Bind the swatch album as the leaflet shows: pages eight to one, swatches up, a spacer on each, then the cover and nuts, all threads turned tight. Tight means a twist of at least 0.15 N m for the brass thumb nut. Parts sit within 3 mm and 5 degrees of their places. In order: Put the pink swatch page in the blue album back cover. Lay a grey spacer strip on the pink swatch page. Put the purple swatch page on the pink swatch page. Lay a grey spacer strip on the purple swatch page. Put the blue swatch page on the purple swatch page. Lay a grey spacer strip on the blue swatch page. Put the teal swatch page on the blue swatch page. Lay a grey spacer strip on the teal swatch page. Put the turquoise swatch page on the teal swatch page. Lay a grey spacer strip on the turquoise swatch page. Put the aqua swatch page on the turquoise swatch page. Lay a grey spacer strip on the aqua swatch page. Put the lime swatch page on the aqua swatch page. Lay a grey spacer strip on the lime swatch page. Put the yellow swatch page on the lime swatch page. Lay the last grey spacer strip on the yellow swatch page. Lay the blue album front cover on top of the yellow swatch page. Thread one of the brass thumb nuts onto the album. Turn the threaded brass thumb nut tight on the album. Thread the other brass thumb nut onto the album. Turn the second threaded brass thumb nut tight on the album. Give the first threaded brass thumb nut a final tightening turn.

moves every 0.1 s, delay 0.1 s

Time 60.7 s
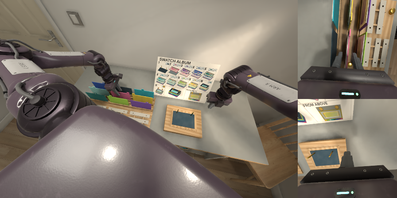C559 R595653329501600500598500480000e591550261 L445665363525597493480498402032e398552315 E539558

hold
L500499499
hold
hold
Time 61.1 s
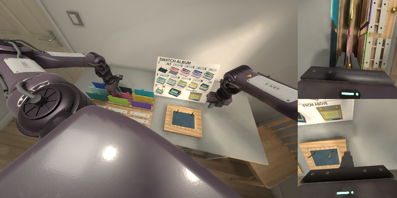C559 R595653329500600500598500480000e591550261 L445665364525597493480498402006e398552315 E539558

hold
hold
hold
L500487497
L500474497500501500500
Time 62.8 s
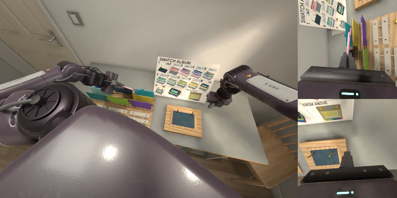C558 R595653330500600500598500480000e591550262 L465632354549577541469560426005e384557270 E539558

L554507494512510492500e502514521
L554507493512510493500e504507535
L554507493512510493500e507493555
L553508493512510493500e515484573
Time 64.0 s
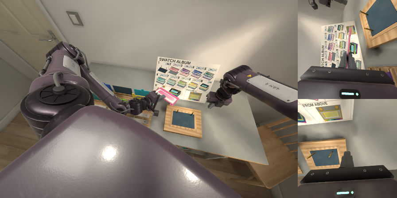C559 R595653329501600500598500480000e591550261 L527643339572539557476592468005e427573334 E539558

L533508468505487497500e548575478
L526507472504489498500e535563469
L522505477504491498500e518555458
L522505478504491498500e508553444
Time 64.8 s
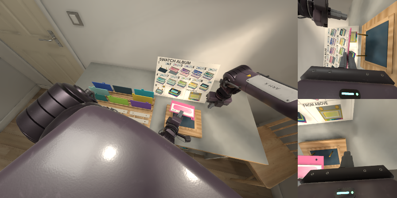C558 R594653330501600500598500480000e591550262 L551651316550526583492596474005e451622287 E539558

L520514479503492499500e528508443
L509518491e513502468
L502513498e503500487
hold
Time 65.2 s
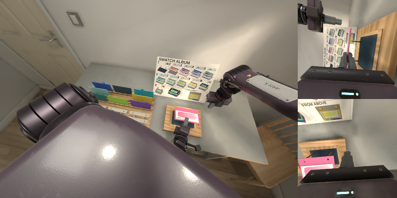C558 R594653330500600500598500480000e590550262 L556657311544524587495597476005e458624270 E539558

hold
hold
L500501501501500500500
L500502504e500500497
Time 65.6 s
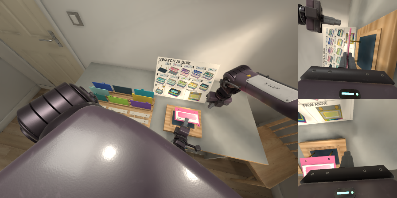C558 R594653330500600500598500480000e590550262 L557658311544524587495597476005e458624270 E539558

L499501503
hold
hold
hold
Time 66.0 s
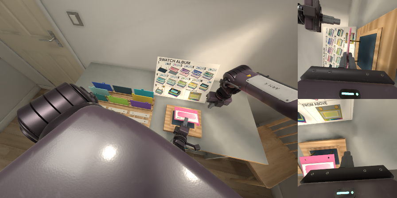C558 R594653330500600500598500480000e590550262 L557658312544523587495597476005e458624269 E539558

hold
hold
L499500500
hold
L499499500
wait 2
L499500499
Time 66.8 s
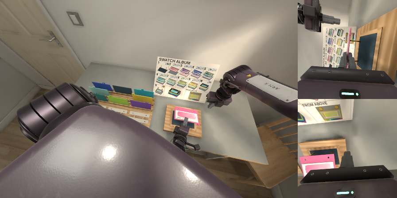C558 R594653330500600500598500480000e590550262 L556658313544523587495597476005e457624269 E539558

L499501499e500500495
L499503499e499500492
L499503499e500500492
L499503499e500500493
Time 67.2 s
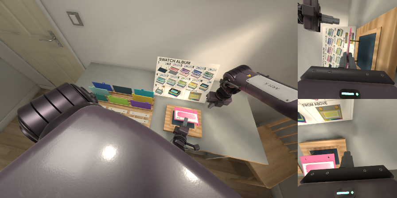C558 R594653330500600500598500480000e590550262 L556659312544523587495597476005e457624267 E539558

L500503499e501499494
Le501499496
hold
hold
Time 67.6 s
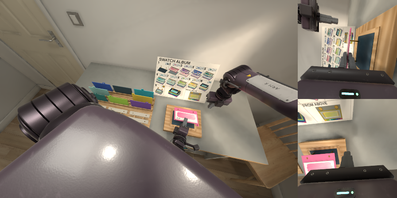C558 R594653330500600500598500480000e590550262 L556661312544523587495597476005e457624264 E539558

hold
L499500500
L499501499e501500495
L499507499e502499489
L499515499
L499519499
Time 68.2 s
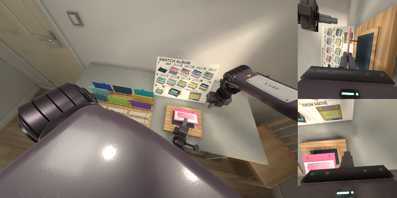C558 R594653330500600500598500480000e590550262 L556663312544523587495597476005e457624261 E539558

L500520500
L500518500
L499513499500500500510
L499507499500500500508
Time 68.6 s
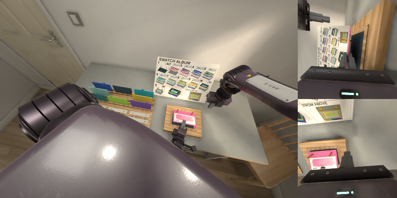C558 R594653330500600500598500480000e590550262 L556671313544523587495597477005e460624260 E539558

L499502499
hold
hold
hold
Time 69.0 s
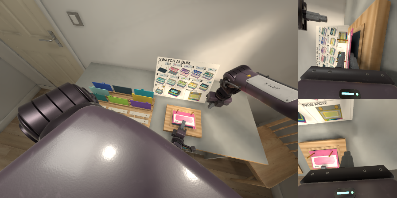C558 R594653330500600500598500480000e590550262 L556673313544523587495597477013e461624260 E539558

hold
hold
L497499489
L494498480500500500520e497498486
L490496478499501500500e488497482
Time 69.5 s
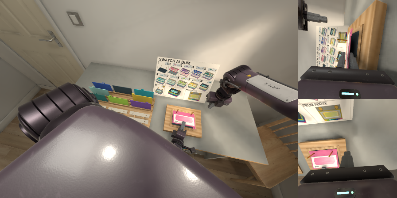C558 R594653330500600500598500480000e590550262 L555672308544523587495597477013e460623257 E539558

L485492482497502500500e476497487
L473485492495505501500e455498503
L463478502493508502500e437495519
L455479507490510503500
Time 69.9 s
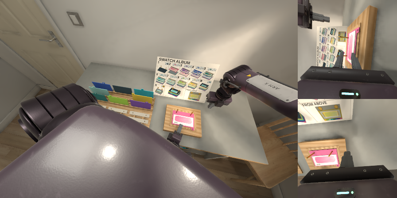C558 R594653330500600500598500480000e590550262 L544666305549531581491595470033e441621258 E539558

L451484507488510504500
L448491506487509506500
L448497505486508507500e442464543
L447501506485508507500e448456551
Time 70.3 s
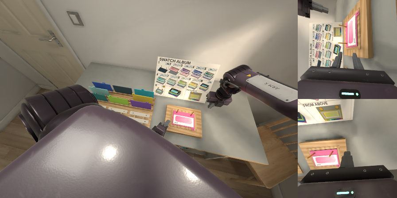C558 R595653330500600500598500480000e591550262 L523662307556551565478586453033e413609273 E539558

L446502507485508508500e453445554
L448502506486507508500e463437556
L450502505487506507500e476431559
L449502505486504507500
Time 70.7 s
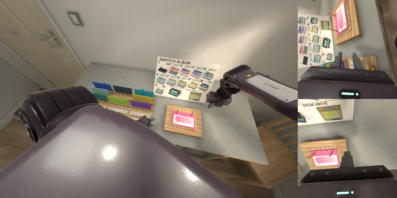C558 R595653330501600500598500480000e591550262 L500664309556569546463570439033e396582297 E539558

L448503505485502508500
L448504505484500508500
L449504506483497507500
L451504505483493507500
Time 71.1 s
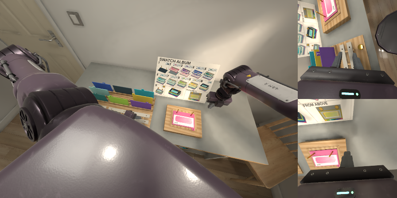C559 R595653329501600500598500480000e591550261 L480665311549582529456552427033e398557315 E539558

L454505505484491507500
L457504504485491507500
L458504504486490507500
L460504504486489507500
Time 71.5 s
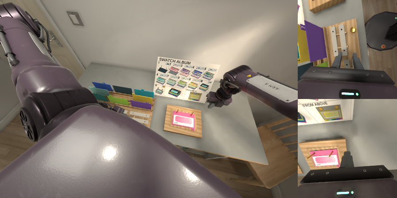C559 R595653329500600500598500480000e591550261 L458667314536593512464525410033e411533327 E539558

L460505503485489507500
L461507503486490506500
L463511503488491505500
L471515503492494504500
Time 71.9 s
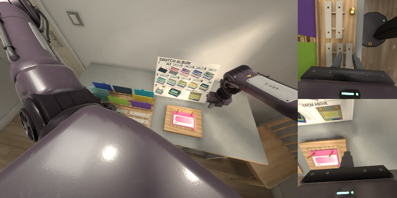C559 R595653329500600500598500480000e591550261 L443670316528596499476505403033e414529328 E539558

L482518501
L491513500
L497505499
hold
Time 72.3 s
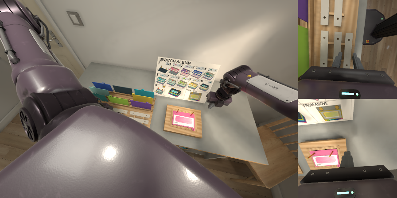C559 R595653329501600500598500480000e591550261 L436677317525597494480500402033e411534327 E539558

hold
hold
hold
L500505498
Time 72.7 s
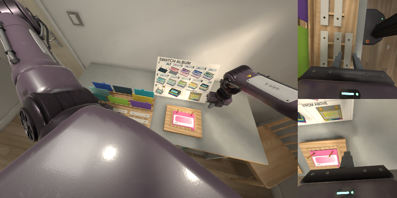C559 R595653329500600500598500480000e591550261 L436677317525597495480500402033e411534327 E539558

L500511498
L501513498
L501512497500499500500
L500510498
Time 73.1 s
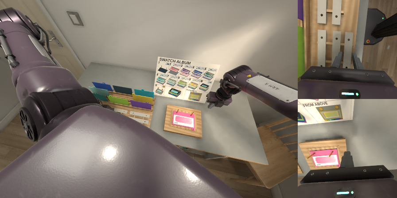C559 R595653329501600500598500480000e591550261 L436682316525597495480500402033e407540325 E539558

L500507498500500500467
L500503499
L500501499
hold
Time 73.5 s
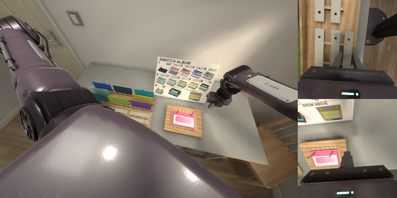C559 R595653329500600500598500480000e591550261 L436684316525597495480500402031e406542324 E539558

hold
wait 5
L501499498
hold
hold
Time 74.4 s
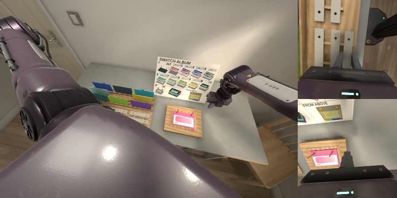C559 R595653329500600500598500480000e591550261 L436685316525597495480500402026e406543324 E539558

hold
L501487499e511488508
L504475498
L518474495
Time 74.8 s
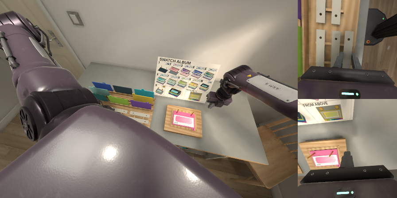C559 R595653329501600500598499480000e591550261 L437681316525597495480500402026e408540325 E539558

L535479491
L544485489
L548489488
L549491488
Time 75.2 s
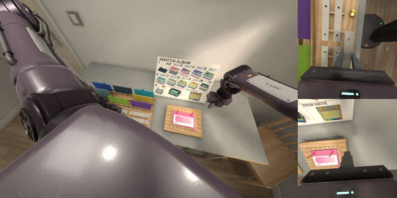C559 R595653329500600500598500480000e591550261 L452673313525597495480500402026e412533327 E539558

L549491488
L547491488
L545491489
L542492491
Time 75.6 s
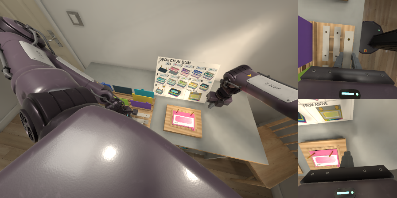C559 R595653329500600500598500480000e591550261 L473669308525597495480500402026e405544323 E539558

L541492490e486578465
L543491489e504581471
L548491488e524580481
L550492488
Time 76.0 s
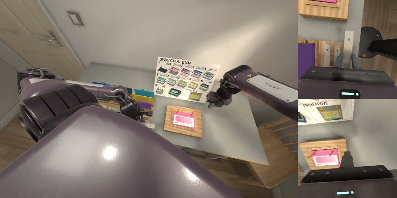C558 R595653330501600500598500480000e591550261 L495665304526596495481500402026e403583309 E539558

L551491490e552558504
L551491493e559538519
L551492500e561520528
L550493507e558506531
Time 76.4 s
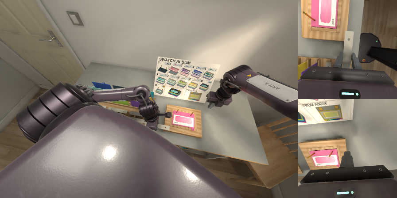C559 R595653330500600500598500480000e591550261 L514662302526597495480500402026e420599312 E539558

L548494514e554496531
L546495519e549489529
L544496524e544482527
L542496528e541478524
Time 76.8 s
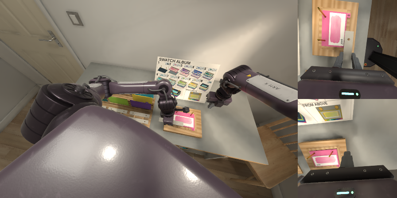C559 R594653329501600500598500480000e590550261 L537660311525597495480500402026e448597328 E539558

L542496529e540475521
L541497529e539478515
L538497527e537486507
L530501521e530494501
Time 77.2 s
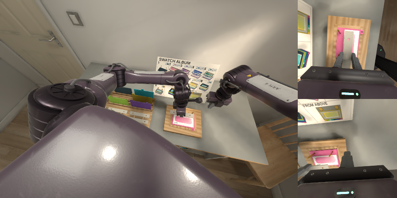C559 R594653329500600500598500480000e590550261 L555660324525597494480499402026e464588334 E539558

L518508512
L507510504
L501506500
hold
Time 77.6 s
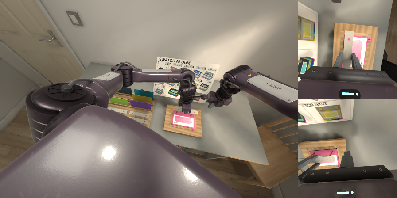C559 R594653329500600500598500480000e590549261 L560663327525597495480500402026e468588334 E539558

hold
hold
L500500500
L500501502
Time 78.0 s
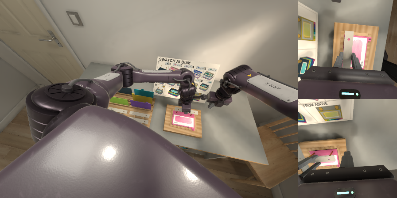C559 R594653329500600500598500480000e590549261 L560663327525597495480500402026e469588334 E539558

L500501501
hold
L499501499
L499503499
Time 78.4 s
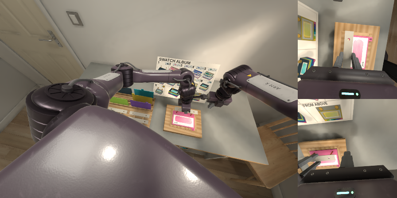C559 R594653329500600500598500480000e590549261 L560664328525597495480500402026e469588333 E539558

L499504499
L500503499
hold
hold
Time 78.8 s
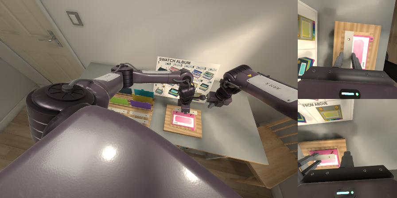C559 R594653329500600500598500480000e590549261 L560665328525597495480500402026e469589333 E539558

hold
L500499499
L500502499
L500512499
L500522498
L500525498
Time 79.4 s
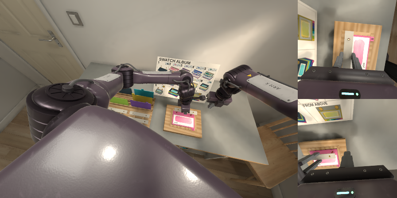C559 R594653329500600500598500480000e591549261 L560667328525597495480500402026e469589333 E539558

L500521499500499500510
L500512499500500500508
hold
L499500498
